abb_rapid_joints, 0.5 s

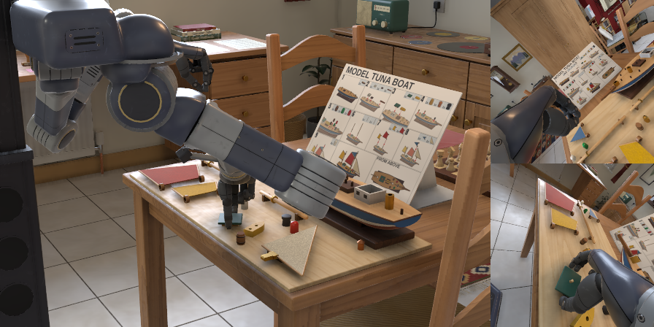R joints 29 60 -104 105 39 -53 32, 383 46 27, -1 0 -100, 57 82 -1, 61, tips 15 9 124, 24 85 125, 7 85 125, -10 40 66, -21 39 59. L joints 76 47 -49 124 60 -84 1, 453 288 263, 33 -9 -94, -91 25 -34, 0, tips 15 -42 124, 24 -50 125, 6 -50 125, -10 -41 60, -22 -41 55. Torso joints 522. Base. Camera -359 -1230 651, 50 81 -32, 85 -52 -1
T_ROB_R: MoveAbsJ [29.2,59.7,-103.9,104.9,38.8,-53.2,31.9], vmax, fine, tool0;
T_ROB_R: g_MoveTo 60.8;
T_ROB_R: Set_thumb [14.9,9.2,123.9];
T_ROB_R: Set_index [23.8,84.9,125.1];
T_ROB_R: Set_middle [6.6,85.1,125.0];
T_ROB_R: Set_ring [-10.1,40.4,66.1];
T_ROB_R: Set_little [-21.2,39.5,59.2];
T_ROB_L: MoveAbsJ [76.1,47.3,-48.8,123.7,60.2,-84.0,1.2], vmax, fine, tool0;
T_ROB_L: g_MoveTo 0.0;
T_ROB_L: Set_thumb [15.1,-41.6,123.5];
T_ROB_L: Set_index [24.0,-50.2,125.3];
T_ROB_L: Set_middle [6.2,-49.9,124.9];
T_ROB_L: Set_ring [-10.1,-41.5,60.3];
T_ROB_L: Set_little [-21.8,-40.5,54.7];
Set_torso [522.5];
Set_base [0.0,0.0,0.0];

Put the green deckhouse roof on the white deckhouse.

T_ROB_R: MoveAbsJ [29.4,59.5,-104.1,104.7,38.6,-52.9,31.7], vmax, fine, tool0;
T_ROB_R: g_MoveTo 52.0;
T_ROB_R: Set_thumb [14.9,15.2,123.9];
T_ROB_R: Set_index [23.8,79.6,125.1];
T_ROB_R: Set_middle [6.6,79.6,124.9];
T_ROB_R: Set_ring [-10.2,40.5,65.7];
T_ROB_R: Set_little [-20.9,39.5,59.3];
T_ROB_L: g_MoveTo 0.2;
T_ROB_L: Set_thumb [15.0,-44.6,122.6];
T_ROB_L: Set_index [23.9,-48.7,125.0];
T_ROB_L: Set_middle [6.2,-47.9,124.6];
T_ROB_L: Set_ring [-10.2,-41.5,60.2];
T_ROB_L: Set_little [-21.5,-40.5,54.8];
